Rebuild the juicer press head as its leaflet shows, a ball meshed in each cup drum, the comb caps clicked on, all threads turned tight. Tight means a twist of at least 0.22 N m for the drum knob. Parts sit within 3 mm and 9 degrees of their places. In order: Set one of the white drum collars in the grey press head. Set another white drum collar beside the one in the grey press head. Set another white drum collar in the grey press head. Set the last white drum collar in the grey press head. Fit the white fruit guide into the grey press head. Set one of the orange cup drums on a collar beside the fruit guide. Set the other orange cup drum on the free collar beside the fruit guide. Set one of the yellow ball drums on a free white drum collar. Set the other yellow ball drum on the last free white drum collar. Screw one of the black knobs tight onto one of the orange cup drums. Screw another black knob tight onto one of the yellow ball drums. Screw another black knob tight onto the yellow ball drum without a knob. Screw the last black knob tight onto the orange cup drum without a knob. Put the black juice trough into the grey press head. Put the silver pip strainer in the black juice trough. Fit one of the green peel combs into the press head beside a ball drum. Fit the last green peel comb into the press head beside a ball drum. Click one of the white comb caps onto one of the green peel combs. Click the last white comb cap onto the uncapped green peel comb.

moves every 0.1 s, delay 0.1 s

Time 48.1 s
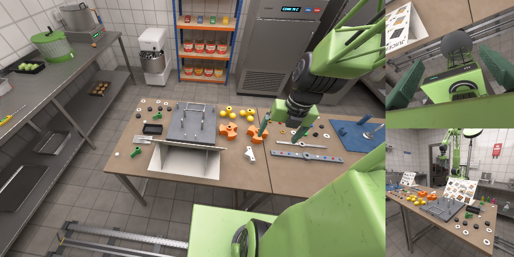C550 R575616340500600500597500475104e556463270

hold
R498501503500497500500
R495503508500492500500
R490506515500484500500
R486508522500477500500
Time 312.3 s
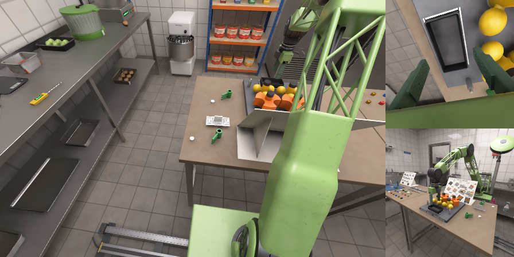C550 R625632470500600500486500401082e592513374

hold
hold
hold
R496495497500500500460
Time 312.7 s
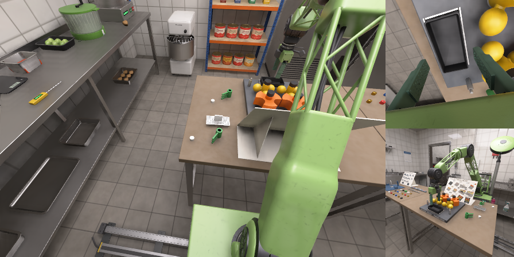C550 R625631470500600500486500401082e592512374

R490490493500500500460
R479488484500500500460
R471491476500500500460
R464493470500499500468
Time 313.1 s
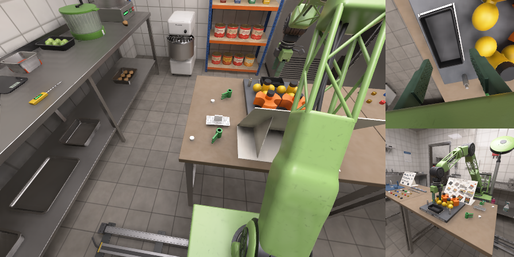C550 R620628467500600500486500401062e589508371

R460495468
R457498466
R458500465
R458502466500499501500
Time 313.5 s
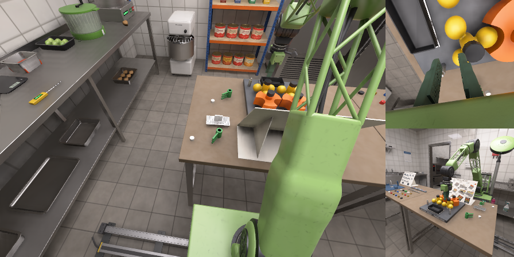C550 R604626453500600500487500401030e579498360

R458502467
R458502466
R458503466
R458504466499499500500
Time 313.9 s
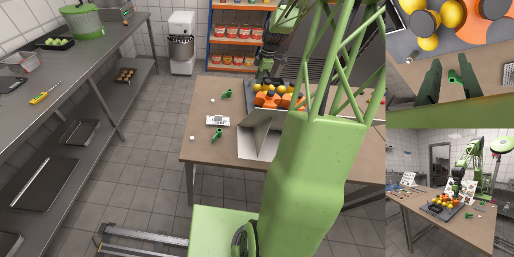C550 R586627439500600501488501401030e570490351

R458505466
R458505467
R459506466
R458506466500499500500
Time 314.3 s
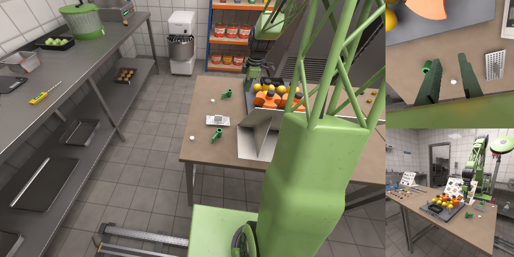C550 R567629424500600500489500401030e560484342

R458507466
R458507467
R460508467499499501500
R463509470
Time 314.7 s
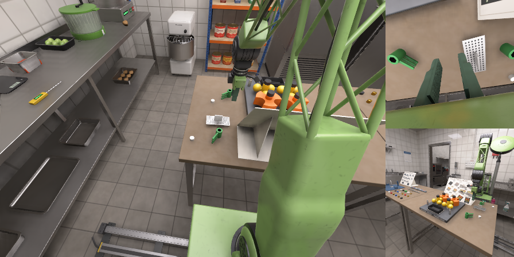C550 R550632410501600500490501401030e551480335

R467509474
R476509481
R485507488
R494505495
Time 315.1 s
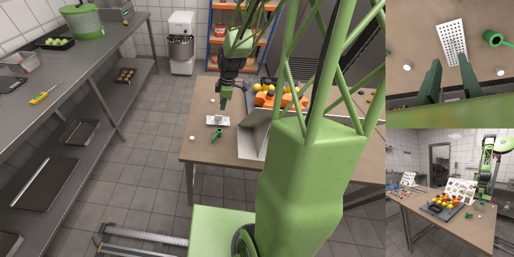C550 R536636399500600500491500400030e544479331

hold
hold
hold
R500507500
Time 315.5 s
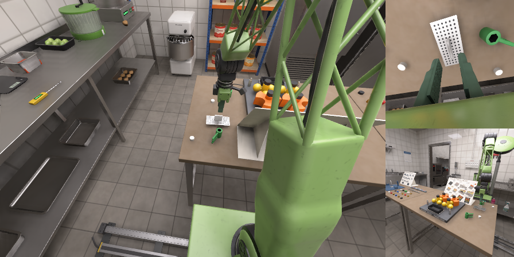C550 R534637397500600500490500400030e543479331

R499516500
R499524500500499500500
R500527499
R500525500
